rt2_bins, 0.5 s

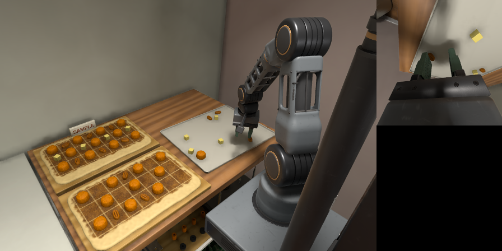R 346 -185 73, 6 -8 -99, 81 59 0, 40. Base. Camera -134 545 670, 62 -55 -56, -66 -75 1

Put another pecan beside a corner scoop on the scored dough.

0 126 86 111 127 126 134 148 128 128 128
